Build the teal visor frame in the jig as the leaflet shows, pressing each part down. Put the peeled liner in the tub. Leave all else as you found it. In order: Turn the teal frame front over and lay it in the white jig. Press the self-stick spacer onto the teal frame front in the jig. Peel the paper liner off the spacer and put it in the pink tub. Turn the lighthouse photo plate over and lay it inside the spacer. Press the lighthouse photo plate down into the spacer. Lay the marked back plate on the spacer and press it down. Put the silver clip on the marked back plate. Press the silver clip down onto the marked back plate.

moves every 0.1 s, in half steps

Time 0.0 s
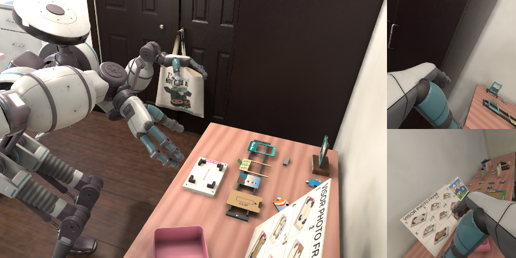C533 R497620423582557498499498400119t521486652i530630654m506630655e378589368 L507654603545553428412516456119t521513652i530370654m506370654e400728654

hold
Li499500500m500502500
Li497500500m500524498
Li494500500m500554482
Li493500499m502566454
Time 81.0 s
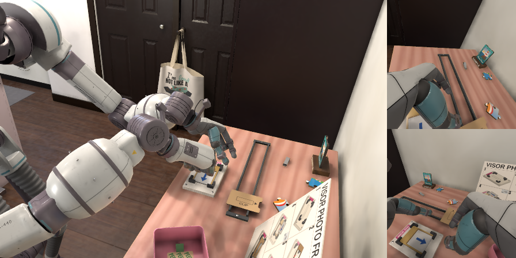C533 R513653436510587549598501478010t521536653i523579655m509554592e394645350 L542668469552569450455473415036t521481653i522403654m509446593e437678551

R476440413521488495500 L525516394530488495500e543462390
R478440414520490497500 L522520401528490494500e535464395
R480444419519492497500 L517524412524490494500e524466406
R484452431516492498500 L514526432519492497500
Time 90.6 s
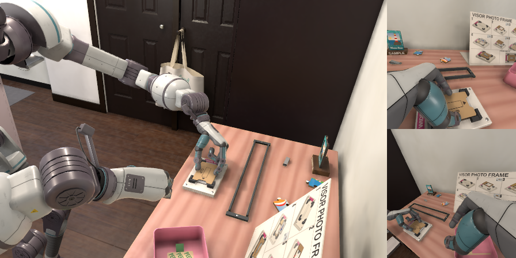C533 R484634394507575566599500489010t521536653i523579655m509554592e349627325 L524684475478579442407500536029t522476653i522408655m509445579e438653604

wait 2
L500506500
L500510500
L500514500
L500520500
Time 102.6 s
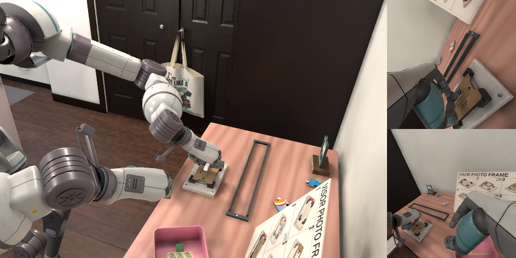C533 R484634394507575566599500490010t521536653i523579655m509554592e349627325 L525683479521584549405505532001t524459633i527428635m509445584e462640572

hold
hold
L500506500502496501500
L500512500504494501500
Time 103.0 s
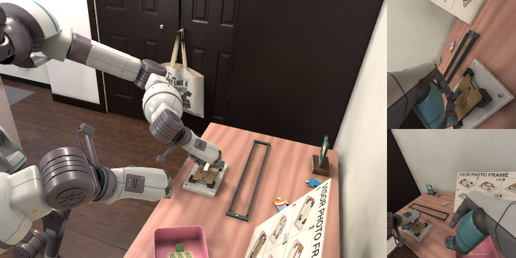C533 R484634394507575566599500489010t521536653i523579655m509554592e349627325 L525683479520584550405505531001t524458633i527428635m509445585e462640572

L500518500504492501500
L500520500504494500500
L500516500504496500500
L500508500
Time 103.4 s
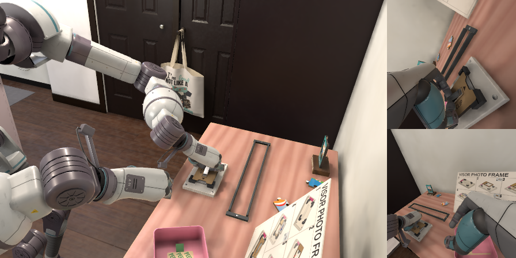C533 R484634394507575566599500489010t521536653i523579655m509554592e349627325 L525687479518583553404503527001t524458633i527428635m509445585e462642569

L500502500
hold
hold
hold
Lt500499500i500501500
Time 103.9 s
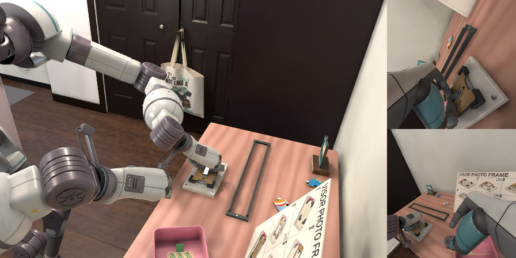C533 R484634394507575566599500489010t521536653i523579655m509554592e349627325 L525687479518583553404503527001t524458633i527428635m509445585e462642569

Lt501500500i500501500
Lt500501500i500499500
hold
Lt500501500i500498500
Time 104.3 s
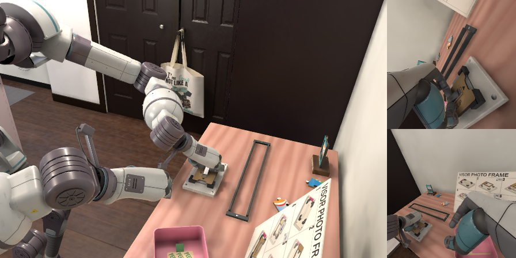C533 R484634394507575566599500489010t521536653i523579655m509554592e349627325 L525687479518583553404503527003t524460634i527427635m509445585e462642569

Lt500502500
Lt500505500i499494500
Lt500505500i499491500m500500504
Lt500503500i499493500m500500506
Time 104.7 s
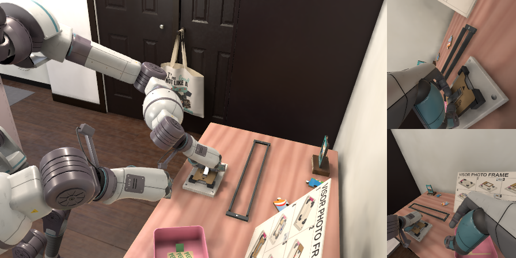C533 R484634394507575566599500489010t521536653i523579655m509554592e349627325 L525687479518583553404503527010t524464633i526422635m509445586e462642569

Li500497500m500500506
Lm500500504
Li500501500
hold
Lm500500501
L500498500
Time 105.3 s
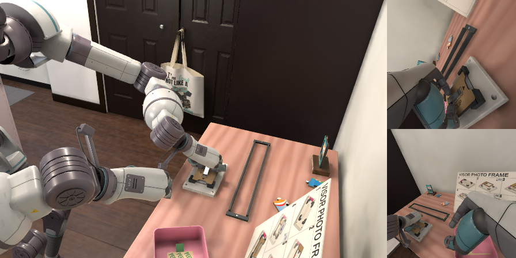C533 R484634394507575566599500489010t521536653i523579655m509554592e349627325 L525687479518583553404503527012t524465634i526419635m509446592e462642569

L500492500
L500484500497500501500
L499476502494502500500
L499474508487504501500
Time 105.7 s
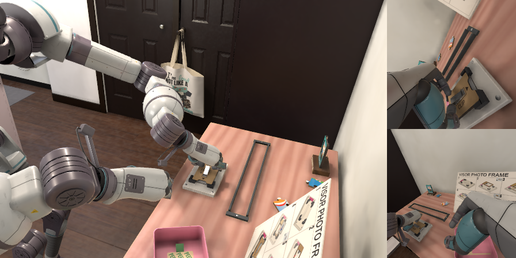C533 R484634394507575566599500489010t521536653i523579655m509554592e349627325 L525684479518584552404504527012t524465634i526419635m509446593e462642570

L497474512478504502500
L496478516471504502500e480498561
L495484517465506501500e474500571
L495488519463508502500
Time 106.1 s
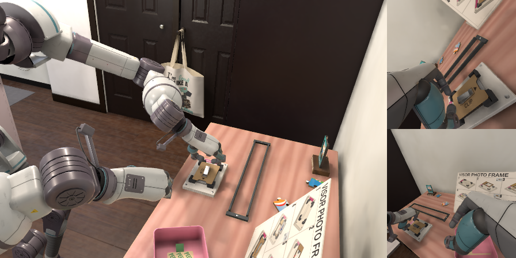C533 R484633394507574566599500489010t521536653i523579655m509554592e349627325 L524680481519592534405509530012t524465634i526419635m509446593e459641581

L494492521460508504500
L496488520461508502500
L496490520461508502500
L495494517461508502500
